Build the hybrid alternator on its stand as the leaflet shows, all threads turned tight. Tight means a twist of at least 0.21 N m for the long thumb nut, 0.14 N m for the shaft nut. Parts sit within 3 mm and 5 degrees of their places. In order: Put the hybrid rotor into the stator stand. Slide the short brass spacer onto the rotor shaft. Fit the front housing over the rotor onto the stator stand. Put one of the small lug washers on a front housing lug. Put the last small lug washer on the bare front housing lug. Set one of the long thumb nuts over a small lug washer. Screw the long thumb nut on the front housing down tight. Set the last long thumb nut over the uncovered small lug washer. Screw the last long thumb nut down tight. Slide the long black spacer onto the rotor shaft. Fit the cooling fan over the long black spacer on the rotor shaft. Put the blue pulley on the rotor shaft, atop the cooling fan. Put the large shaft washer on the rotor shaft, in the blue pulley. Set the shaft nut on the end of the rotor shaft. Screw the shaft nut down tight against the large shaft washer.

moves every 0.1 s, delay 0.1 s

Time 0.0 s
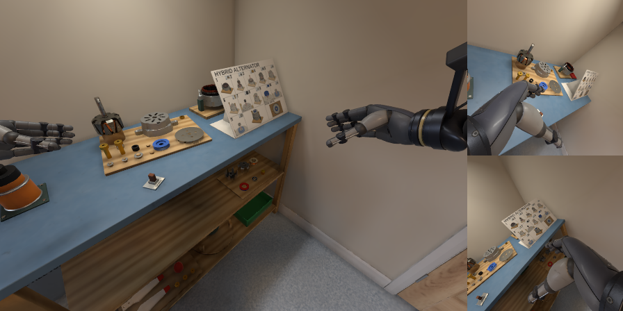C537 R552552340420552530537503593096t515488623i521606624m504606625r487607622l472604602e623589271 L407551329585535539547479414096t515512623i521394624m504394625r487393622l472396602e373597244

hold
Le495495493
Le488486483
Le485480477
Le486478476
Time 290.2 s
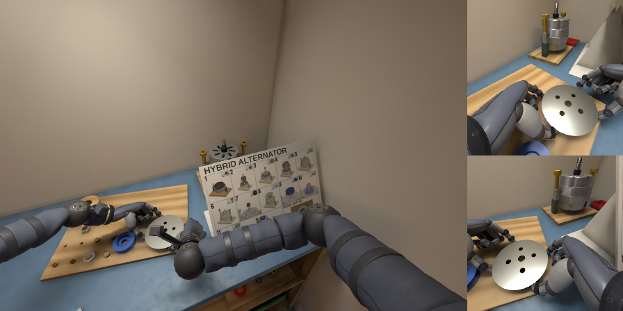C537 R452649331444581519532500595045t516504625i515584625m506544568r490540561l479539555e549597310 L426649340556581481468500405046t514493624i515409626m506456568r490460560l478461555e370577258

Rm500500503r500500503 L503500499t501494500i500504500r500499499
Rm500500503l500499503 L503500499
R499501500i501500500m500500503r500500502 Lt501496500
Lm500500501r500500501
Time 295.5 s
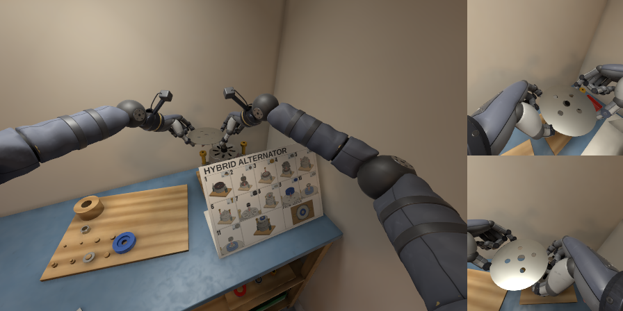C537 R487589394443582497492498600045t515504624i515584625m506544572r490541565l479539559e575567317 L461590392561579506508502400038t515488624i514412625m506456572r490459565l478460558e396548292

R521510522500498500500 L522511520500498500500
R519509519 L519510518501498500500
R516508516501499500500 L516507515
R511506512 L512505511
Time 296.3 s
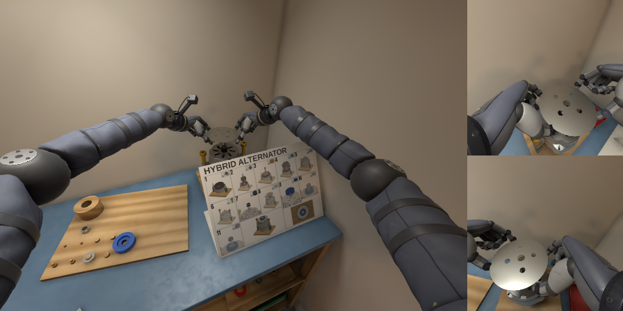C537 R500595408444582496489498599045t515504624i515584625m506544572r490541565l479539559e572570318 L474596405561579508510502401038t515488624i514412625m506456572r490459565l478460558e415555303

L501500501500499500500
L500500499
hold
hold
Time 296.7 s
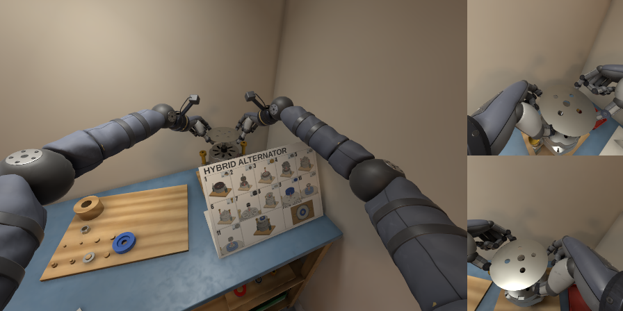C537 R500596408444582496489498599045t514504624i515584625m506544572r490541565l479539559e572570318 L474597405561579508511502401038t515488624i514412625m506456572r490459565l478460558e416555303

hold
hold
R500506499 L500506500e501501500
R500513498 L500513499e500503499
R500515499 L500514499t500507500
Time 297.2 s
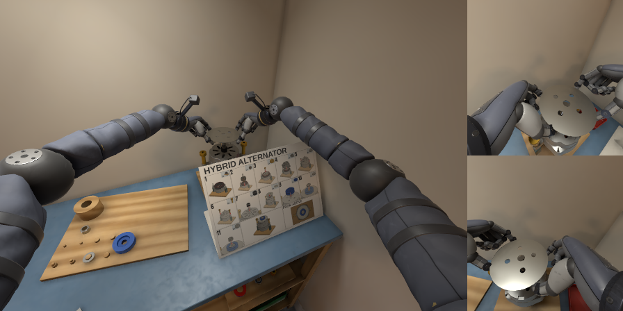C537 R500597408444582496489497599045t515504624i515584625m506544572r490541565l479539559e572570318 L474597406561579509511502401038t515488624i515412625m506456572r490459565l478460558e416555303

R500511500 L500512499
R500509499 L500509499
R500507499 L500506499t501495500
R500505499 L500505500
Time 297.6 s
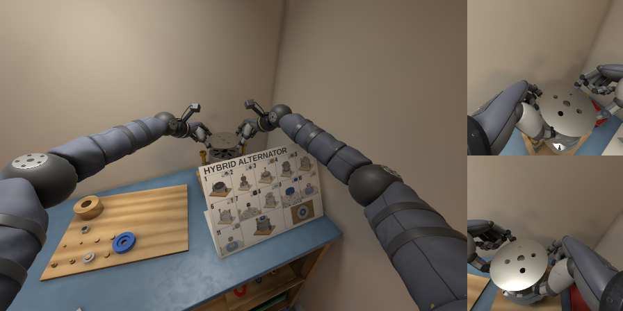C537 R500602408444582496489498599045t514504624i515584625m506544572r490541565l479539559e572573317 L474603405561579508511502401044t514494624i514412625m506456572r490459565l478460558e416557303

R500505500 L500506500
R499504500 Lt500497500
hold
hold
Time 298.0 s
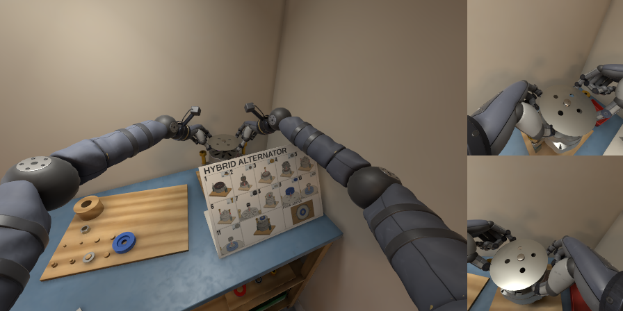C537 R500605408444582496489498599045t514504624i515584625m506544572r490541565l479539559e572574317 L474605405561579508511502401039t515488624i515412625m506456572r490459565l478460558e417559303

R500499499
hold
hold
R500504500 L500504500
R500508499 L500508499
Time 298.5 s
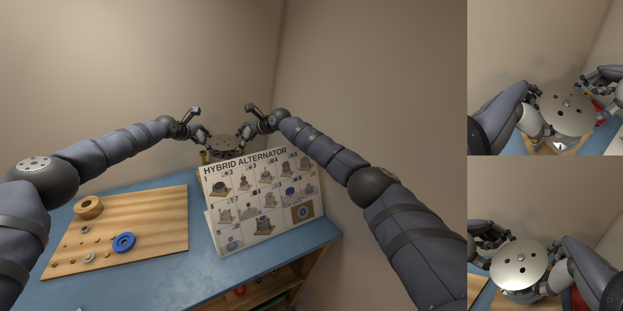C537 R500605408444582496489498599045t514504624i515584625m506544572r490541565l479539559e572574317 L474605405561579509511502401039t514488624i515412625m506456572r490459565l478460558e416559303

R500510499 L501511499t500506500
R500509500 L500510500t500499500
R500508500i500504500 L500509500t500506500i500499500m500500502r500500502l500500501
R500507500i500505500m500500502r500500501l500500501 L500507500t500505500
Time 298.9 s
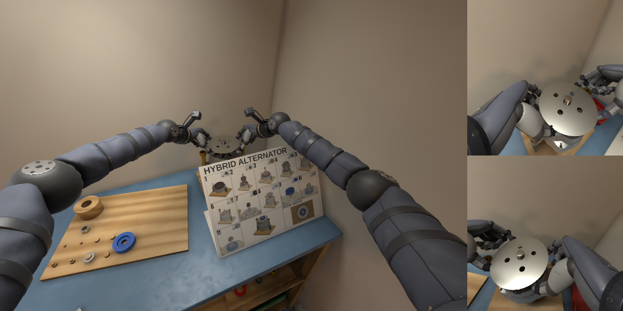C537 R500609408443582496489498599044t515505624i515583625m506544572r490541565l479539559e571576316 L474609405561579508511502401041t514491624i515412625m506456572r490459565l478460558e417561303

R500504500i500505500
Lt499504500l501501501
hold
hold
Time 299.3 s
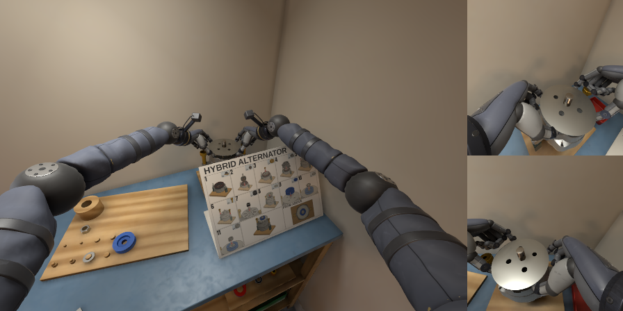C537 R500610408444582496489497599047t515505624i515589625m506544574r490540566l478539559e571577316 L474611405561579508511502401046t515495624i514412625m506456574r490459566l478460559e417562303

R500500500t501496500i500504500 Lt499504500i501496500
Rt501486500i500512500 Lt499514500i501486500
Rt501483499 Lt499518498i501486500
Rt500489499i500509499r501499501 Lt500516496i501490498
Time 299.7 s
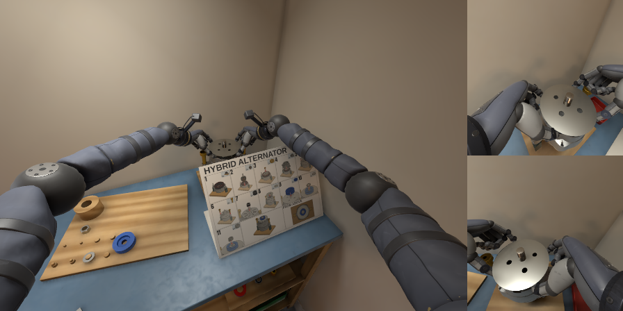C537 R500610408444582496489497599054t515500625i515594626m506544574r490540566l478539559e571577316 L474611405561579508511502401054t515501625i515406626m506456574r490459567l479461560e417562303

Rt500497499 Lt501504499i500498499
Lt500498501
Rt500501500
Lt500496501
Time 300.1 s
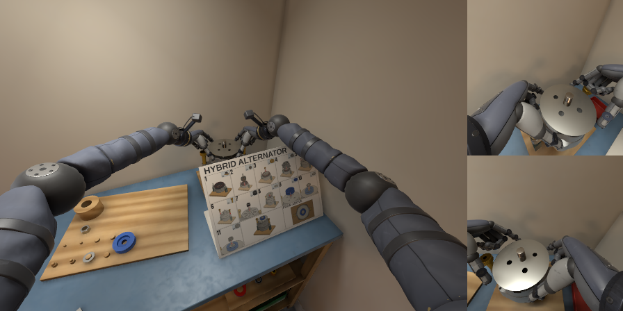C537 R500610408444582496489497599069t515490624i515603625m506544574r491540567l479539559e571577316 L474611405561579508511502401072t515513623i515397624m506456574r490459567l479461560e417562303

Rr499501499
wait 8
R501500500 L499500500
L497500500
R502500500e502496501 L496500499
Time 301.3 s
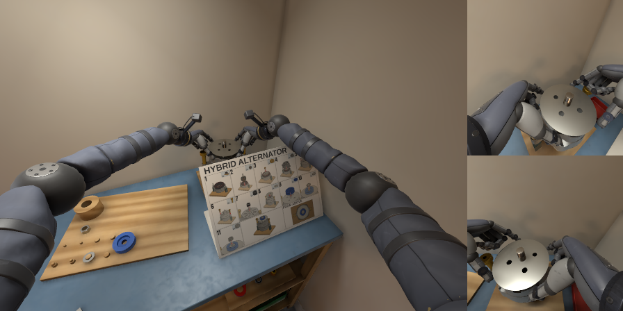C537 R500610408444583496489497599068t515490624i515603625m506544574r490540566l479539559e571577316 L474611405561579509511502401067t515509624i515397624m506456574r490459567l479461560e417562303

R502500500 L496500499
R502500500r501500500 L496499499
R502499500 L497499500
L498498500
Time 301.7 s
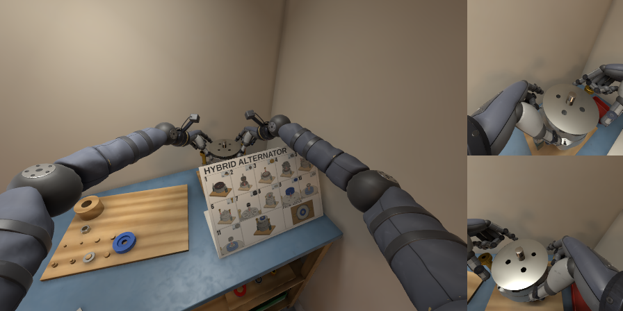C537 R501611408444583496489497599068t515490624i515603625m506544574r490540566l479539559e572577316 L472611405561579509511502401067t515509624i515397624m506456574r490459567l479461560e416563303

R501497500 L499498500
R501494500 L498494500
R501489500r499500500 L498490499
R501484500 L498485499
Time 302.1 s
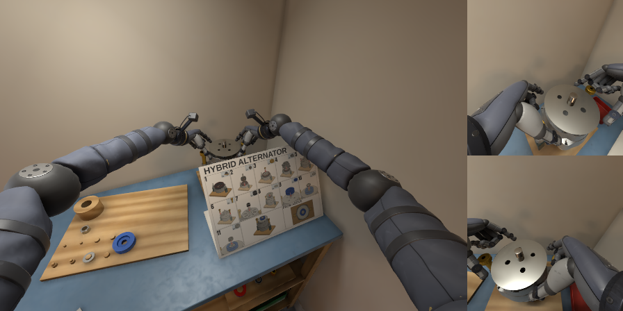C537 R502609408444582496489498599068t515490624i515603625m506544574r491540566l479539559e572576316 L471610405561579509511502401067t515509624i515397624m506456574r490459567l479461560e415562303

R501481499 L498481499
R501479499e501496501 L497478499e496486499
R502478500e501488503 L497478499e497486499
R501480500 L498481500e499489500
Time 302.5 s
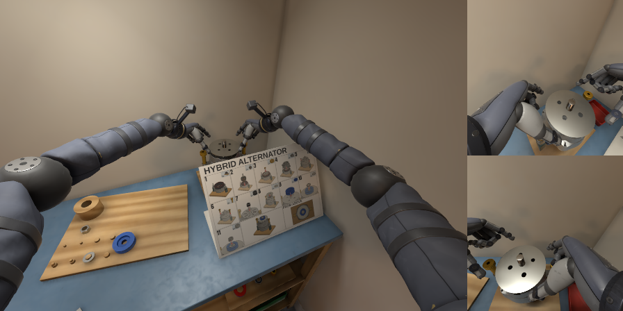C537 R502601408444582496490497599068t515490624i515603625m506544574r490540566l479539559e573573317 L470602405561579509511502401067t515509624i515397624m506456574r490459567l479461560e414557302

R501484500 L498485500
R500493499 L499492499
hold
hold
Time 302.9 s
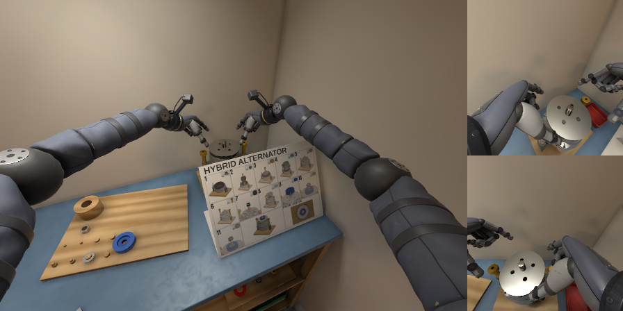C537 R503595408444582496489498599068t515490624i515603625m506544574r490540566l479539559e574569318 L470595405561579509511502401067t515509624i515397624m506456574r490459567l479461560e413553302

hold
hold
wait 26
Lt500501500i502499500m500500508
Lt500502499i505498500m499492528
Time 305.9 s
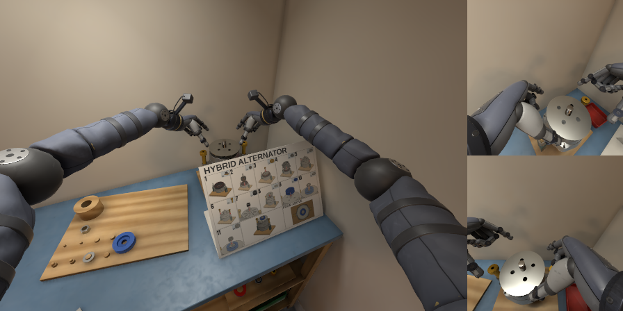C537 R503595408444582496489498599068t515490624i515603625m506544574r490540566l479539559e574569317 L470595405561579509511502401067t515509624i515397624m506456575r490459567l479461560e413553302

Lt500502499i507498500m499466546
Lt500502499i506498500m500443541
Lt500502500i504499500m501452524
Lm501470504
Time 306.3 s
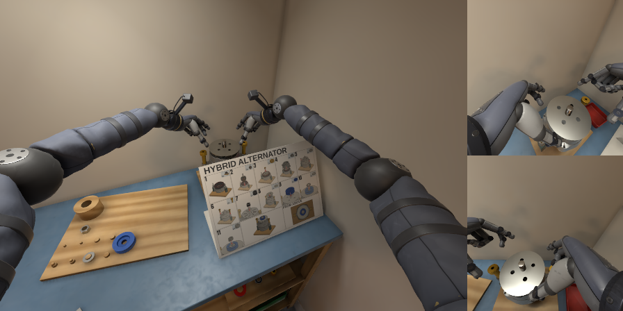C537 R503595408444582496489498599068t515490624i515603625m506544574r490540566l479539559e574569317 L470595405561579509511502401091t515511623i523394624m505416624r490459567l479461560e413553302

Lm501486499
hold
R498498500t499509501i500494501 Lt500490501i500509501m500505500
R494493501501500500500t499515501i500488501 L498500499m500506500
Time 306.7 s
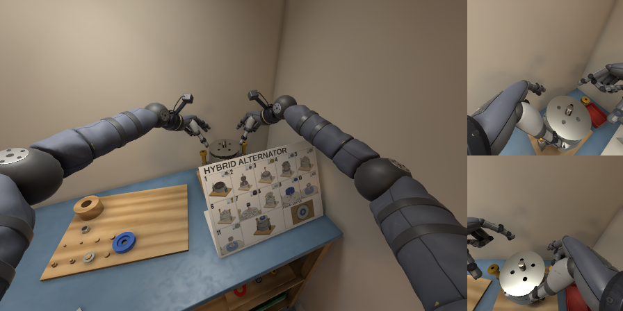C537 R503595408444582496489498599068t515490624i515603625m506544574r490540566l479539559e574569317 L470595405561579509511502401096t515512623i524394624m506395625r490459567l479461560e413553302

R487486501502501499500t500514500i500488500 L494501496t500492501m500506500
R477477499505502499500t500511500i500490500 L487503490501499501500t500496500i500504500m500505500
R468471495508503498500t500511500i500490500 L481505484501499502500t500494501r500500499l500500499
R462468488510503496500t500507500i500490500 L475508477501499503500t500498500m500501500
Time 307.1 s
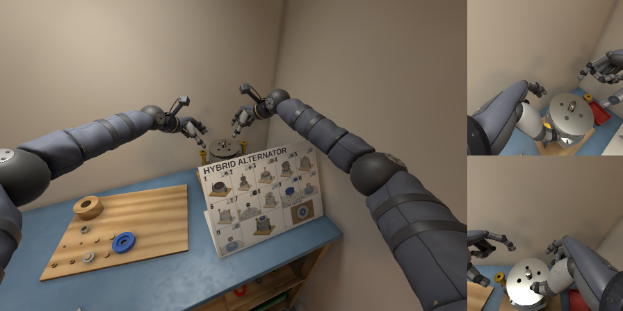C537 R495587408444583502492492599044t515507624i515588626m506544574r490540566l479539559e571566318 L466597402560580510512503401083t515502624i524404625m506403625r490459567l479461560e409553300

R459470482511504496500t500505500i500496500 L471512471501499504500m500501500e465487479
R459476477512504496500t500502500i500497500 L468515466501499504500m500501500e464485475
R461481472513503495500t500505500i500496500m500500499 L468516463500499505500
R464486470512503495500t500499500i500499500m500499500 L468518462500499506500
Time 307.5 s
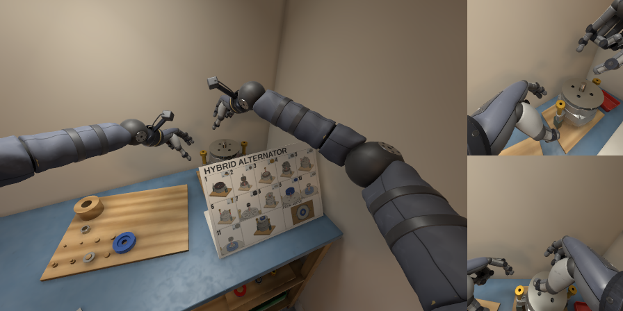C537 R478575400450585520496475597034t515513624i515581626m506544574r490540566l479539559e567560320 L453603388554583512514505401080t515500624i524405625m506405625r490460566l479461559e394547291

R466490468511503495500t501500500i500499500m500499500 L468518462500500507500
R470494466510502494500t500499500m500500501e487494502 L469518461499500508500
R472497465510501494500e486493502 L470519461498500508500
R475500464509501494500m500501500 L471519461498500508500
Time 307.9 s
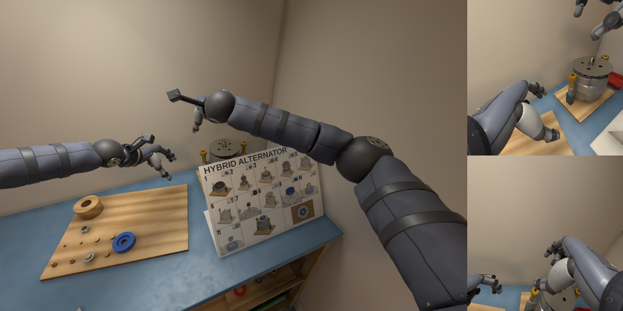C537 R464571386459584536496459591032t515514624i515579626m506543575r490540566l479539559e561558320 L438610371545589512514507401080t515501624i524405625m506405625r490460566l479461559e381544278

R476502462508501493500 L471519461498500509500
R479505461507500492500 L471520461498500510500e478511468
R481506460506500492500 L472520461497500511500e480512468
R484509458505500492500 L473520461497500511500e484509470
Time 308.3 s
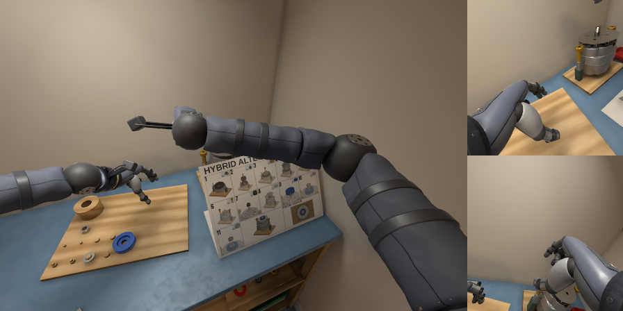C537 R454573369468582547492449585033t515514624i515579626m506544574r490540566l479539559e554557321 L425620353532594510514506401080t515501624i524405625m506405625r490460566l479461559e371548264

R487513456505500492500 L474521461497500512500e486509470
R492516454504500491500 L476521461496500513500e487513470
R497518454503501491500 L478520462495499513500
R503520458503501491500 L483518468496499512500
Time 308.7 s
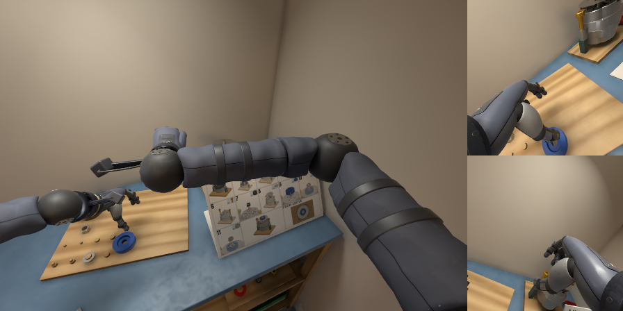C537 R450579349478582553486444581033t515514624i515579626m506544574r490540566l479539559e545556320 L413629336514599505514503401080t515501624i524405625m506405625r490460566l479461559e364553250

R507520465502500493500e490503499 L488515475497500510500
R509515477501500496500e495501498 L494510485497500507500
R508509487500501497500 L498505492498500504500
hold
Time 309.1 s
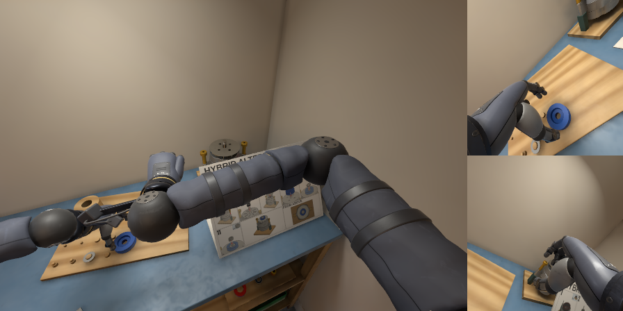C537 R453586336486581556481442579033t515514624i515579626m506544574r490540566l479539559e540558320 L408635326501600500514500401080t515501624i524405625m506405625r490460566l479461559e362556244

R500501499
hold
hold
L501509500
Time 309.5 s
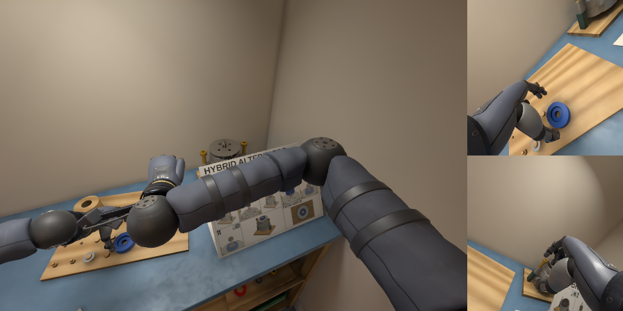C537 R454587335487582556481443580033t515514624i515579626m506544574r490540566l479539559e540558319 L408635325500600500514500401080t515501624i524405625m506405625r490460566l479461559e362556244

L501518500
Re500500501 L501520500e502511506
L500519500
L500518500
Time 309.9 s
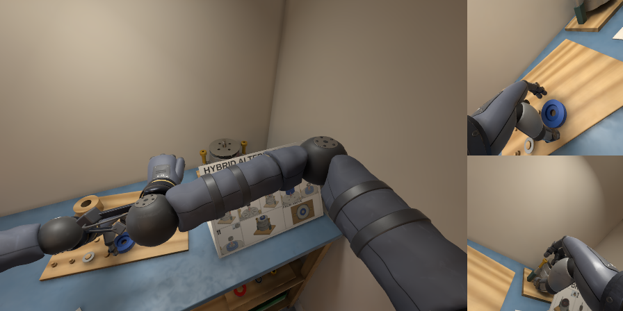C537 R454586335487582556481443580033t515514624i515579626m506544574r490540566l479539559e540557319 L408642325500600500514500401080t515501624i524405625m506405625r490460566l479461559e363557246

L501515500
L501509500
hold
hold
